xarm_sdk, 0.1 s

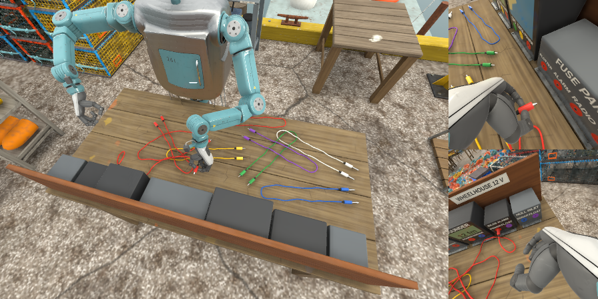R 453 -284 983, -1 82 -57, 74 -38 -56, 14, tips 17 26 106, 17 68 107, 6 43 74. L 539 183 880, 37 -51 -77, -1 -84 55, 1, tips 18 -35 106, 19 -56 108, 6 -45 62. Base. Camera 863 424 1672, -49 -16 -86, -26 96 -3
right.set_servo_cartesian([453.0, -283.7, 983.5, -135.4, -37.1, 31.8])
right.set_gripper_position(128)
right.move_thumb(17.2, 26.1, 105.9)
right.move_index(17.3, 67.7, 107.5)
right.move_middle(6.2, 43.4, 74.1)
left.set_servo_cartesian([538.6, 183.3, 879.6, 144.7, -18.4, 11.6])
left.set_gripper_position(8)
left.move_thumb(17.7, -34.7, 105.6)
left.move_index(18.7, -56.4, 107.6)
left.move_middle(6.4, -44.8, 62.1)
base.move(0.0, 0.0, 0.0)

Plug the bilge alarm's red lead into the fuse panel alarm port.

right.set_servo_cartesian([453.3, -283.7, 983.2, -135.2, -37.0, 31.7])
right.move_thumb(17.3, 26.0, 105.9)
right.move_index(17.2, 67.7, 107.5)
right.move_middle(6.2, 43.3, 73.9)
left.set_servo_cartesian([568.8, 196.3, 862.1, 144.0, -18.2, 15.8])
left.set_gripper_position(0)
left.move_thumb(20.8, -56.6, 92.2)
left.move_index(23.8, -35.0, 91.2)
left.move_middle(6.4, -44.9, 62.0)
base.move(0.1, 0.0, 0.0)
